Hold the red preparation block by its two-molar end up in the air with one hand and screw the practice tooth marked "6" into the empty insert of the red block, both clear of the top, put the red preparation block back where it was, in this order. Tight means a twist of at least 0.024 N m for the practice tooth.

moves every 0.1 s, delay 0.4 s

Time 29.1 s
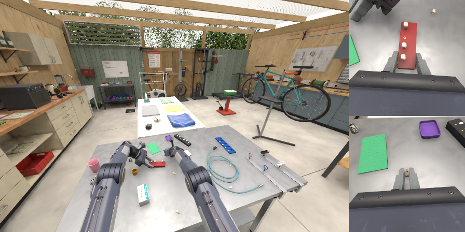C526 R485671442464557574590500544010e525609328 L462671403572570503504500400040e438604329

R509461489498486491500 L502482496500499500500
R510463484498486490500 L504465493500498500500
R509465473499486490500 L507454489501496499500
R508471464499485490500 L510457483500495499500
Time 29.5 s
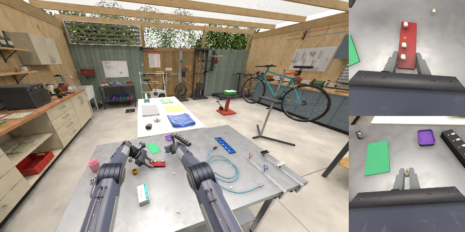C526 R487660441463558572588498547010e527599326 L462670403572570503504500400040e438604329

R507482457499485491500 L515467475500494499500e513454478
R507490454498486490500 L521479467500493499500
R506494451498486490500 L524490460500493500500
R505495450498485490500e515470478 L524495457500492500500
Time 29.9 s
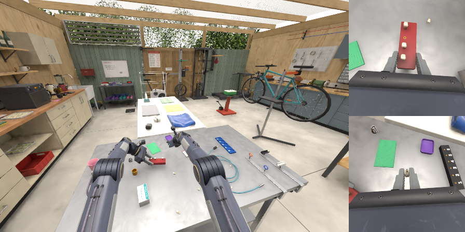C526 R491644433458565563575486564010e532586321 L463659400571570506508500400040e439592324

R505496450498486490500e515474478 L524498456500492499500
R505496451498486490500e511476477 L525498457500492499500
R505496451498485490500e509478476 L525498457500492499500
R506496452499486490500e508480475 L523497461500492500500
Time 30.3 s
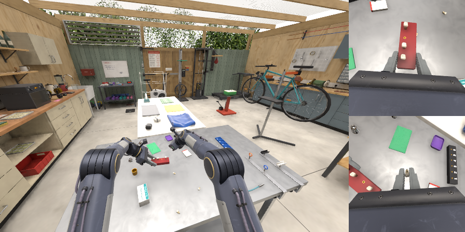C526 R493638415456573552557478579010e538569312 L471650388570570513518500402040e445570312

R506496450498486490500 L515498474
R506495450498486490500 L505498490
R506496452498486490500
R506497456500483490500 L499498500
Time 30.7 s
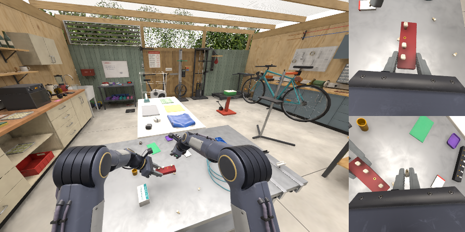C526 R496637394457580541535473590010e544558301 L482651370567570523531501405040e447556298

R504497471507471487500
R501498490515459485500
R500500499519453485500 L500498500501499498500
R500500500519451485500
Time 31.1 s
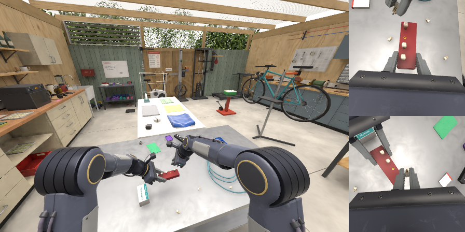C526 R498635373461587531511471595010e548550289 L486651363566571525535500406040e448553293

R500499499520451484500 L500498498500500499500
R500499499520451485500
R500500498520451485500
R501499499519451485500
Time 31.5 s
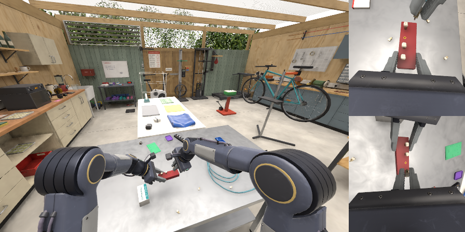C526 R499634366464589528454457578010e553548286 L486651364566571525535501406040e448553293

R500499499520451484500
R500499499520451485500
R500499499520450485500
R500501500518455486500
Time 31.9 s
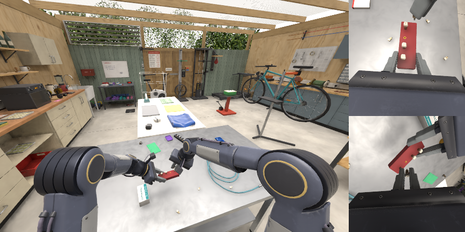C526 R499635366464589528409460510010e559550289 L486651363566571525535500406040e448553293

R497507502512471490500
R493513504505490497500
R491516505
R493516504
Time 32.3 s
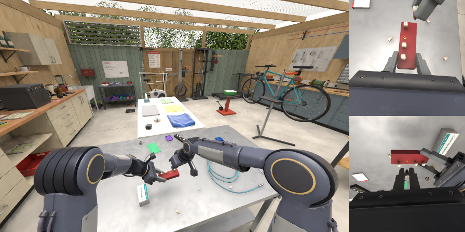C526 R499634366463589527424488437010e564552291 L486651363566571525535500406040e448553293

R496509502
R498502500
R500499499500500500500
hold
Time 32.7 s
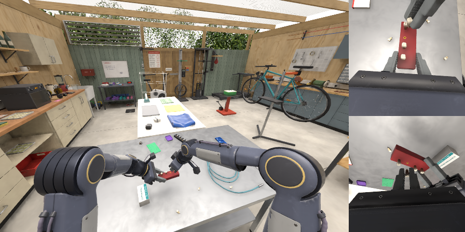C526 R497639368463589528443502418010e564555296 L486651363566571525535500406040e448553293

hold
R500502499
R499505499
R499507499
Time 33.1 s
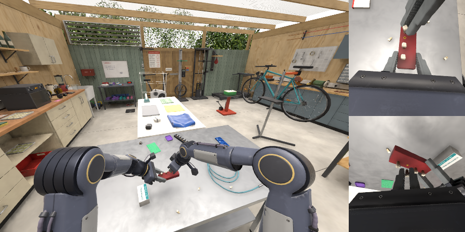C526 R496642368464589528443502418010e563556298 L486651363566571525535500406040e448553293

R500506498500500499500
R500504498
hold
L499497499
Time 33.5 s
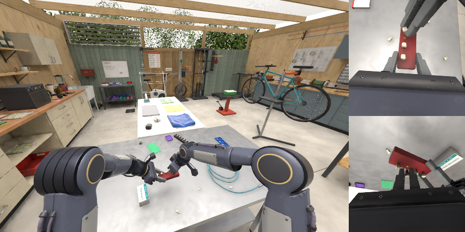C526 R496643369463589528442502418010e562556298 L486651363566571525535500406040e448553293

hold
hold
R500500500499502501500
R500500499498504501500
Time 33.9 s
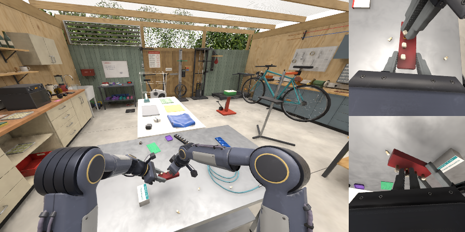C526 R495645368464589528443502418010e562556299 L486651363566571525535500406040e448553293

R501501499
R500502499500502500500
R500502499500507500500
R500500499500513500500
R500499498500515500500
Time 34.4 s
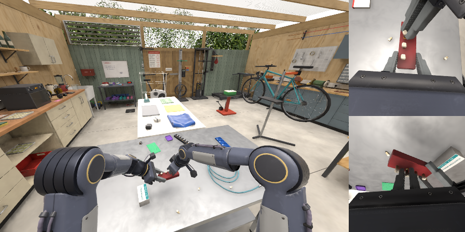C526 R495645368464589527440500420010e561557299 L485651363566571525535500406040e448553293

R499499498500515500500
R500499499500509500500
L500497499501500499500
hold
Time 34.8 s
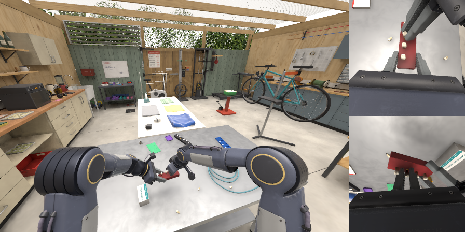C526 R495646368468589531430500429010e558555298 L485651363566571525535500406040e448553293

R500500499500500500500
hold
R500499499500500500505
hold
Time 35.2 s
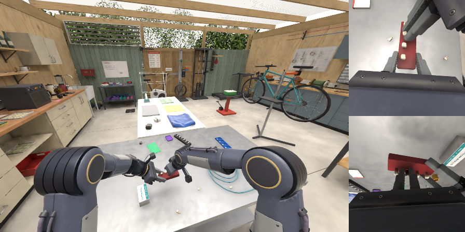C526 R495646368472589535422500437010e554553295 L485651364566571525535500406040e448553293

hold
R500500499 L500498499
R500499499
R500496499497498497500
R499494499494495493500
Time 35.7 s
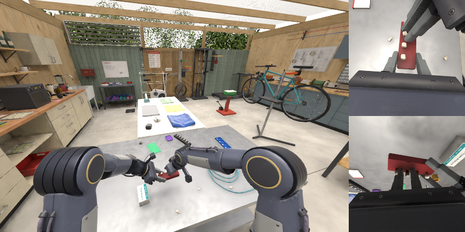C526 R495646368472589535422500437015e554553295 L485650363566571525535500406040e448553293

R498495499491492491500
R498497500489491489500
R499498501488491488500
R499498500489491488500
R499497500489490489500
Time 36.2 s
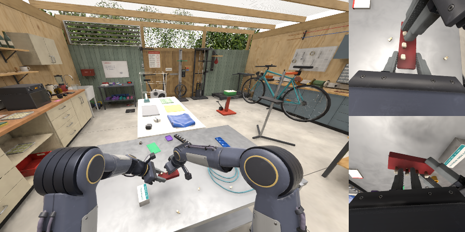C526 R495645368475592529425501434015e553554297 L485651363566570525535500406040e447553293

R499497500490487489500
R500498500495473493500
R501499499499456497500
R502500499501447499500
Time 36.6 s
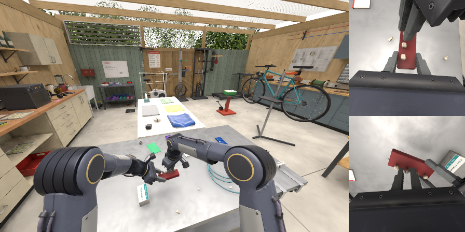C526 R494644369489599511435501424015e547560304 L486651363566570525535500406040e448553293

R501500499501445500500
R500499499501446500500
R500499499501447500500
R500499498501446500500
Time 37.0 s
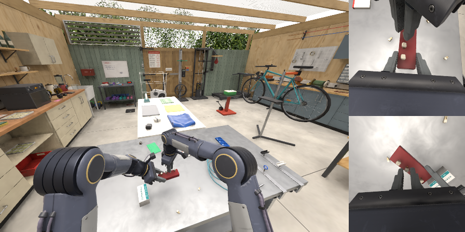C526 R494643369498600500461500408015e543566309 L486651363566570525535500406040e448553293

R501499499501446500500
R500499499501446500500
R500500499501445500500
R500500499501445500500
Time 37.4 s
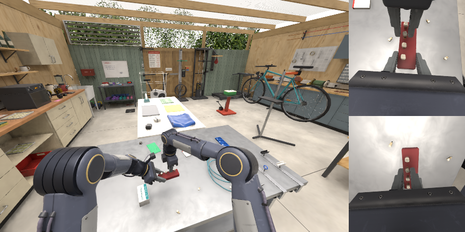C526 R494643369499600500549501413015e547568312 L486651363566570525535500406040e448553293

R501499499501446500500
R501499499501446500500
R500499498501450500500
R500500499500468500500
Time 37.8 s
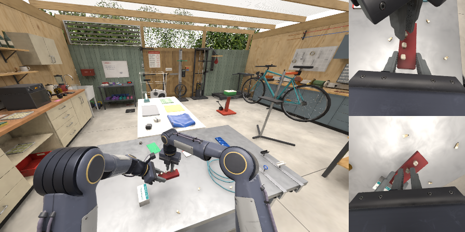C526 R494643369498600500597502475015e551571315 L486651363566570525535500406040e448553293

R500499499500489500500
hold
hold
hold
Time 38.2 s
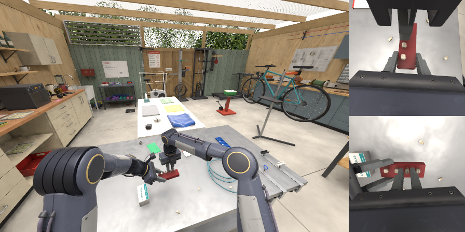C526 R494643369498600500585501552015e554574317 L485651363566570525535500406040e447553293

hold
R501504498
R502507498501501499495
R502506498
R501501498500500500500
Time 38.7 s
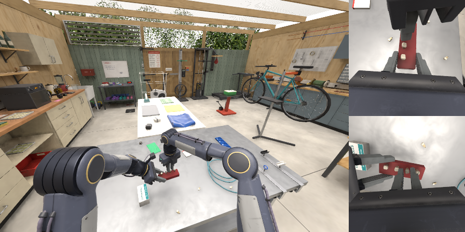C526 R494643369498600500580501560015e554575318 L486651363566570525535500406040e447553293

hold
R500499499500500500497
hold
R500499499500503500497
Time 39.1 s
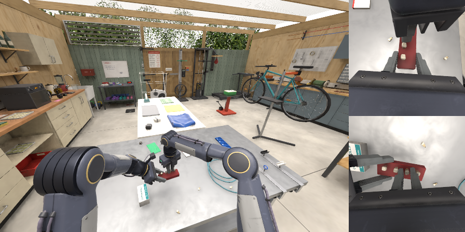C526 R494646369499600501580500560012e554575318 L486651363566570525535500406040e448553293

R500499499500522500500
R500499499500542500500
R500499499500551501500
R500499499500554501500
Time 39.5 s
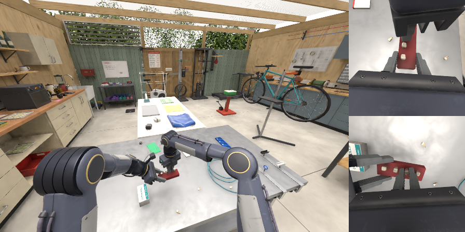C526 R494646369499600501581500559010e554575318 L485651363566570525535500406040e447553293

R501499499499553500500
R500499499500552500500
R500499499500553500500
R501499499500554500500
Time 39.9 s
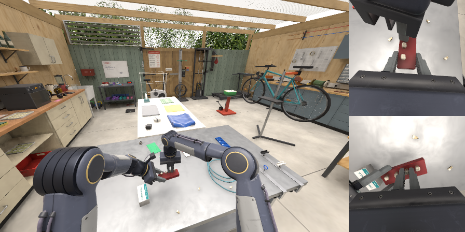C526 R494646369499600501600501501010e552573316 L485651363566570525535500406040e447553293

R501499499500553500500
R501499499500554500500
R501499499499554500500
R500499499499554500500
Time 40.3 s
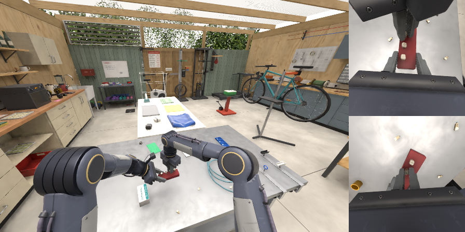C526 R494646369499600501577501437010e548569313 L486651363566570525535500406040e448553293

R500499499500554500500
R501499499500553500500
R501499499500552500500
R501499499500553500500
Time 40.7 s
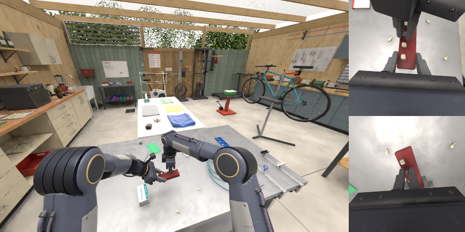C526 R494646369499600500498500400010e544567311 L486651363566570525535501406040e448553293

R501499499500553500500
R501499498500553500500
R501499498500554500500e492499496
R500499498500552501500
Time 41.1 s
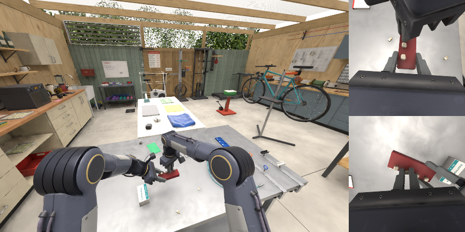C526 R494646369499600500434500425010e540565308 L486651363566570525535501406040e447553293

R500499499500553501500
R500499499499549500505
R500499499499531500500
R501499498500511500500
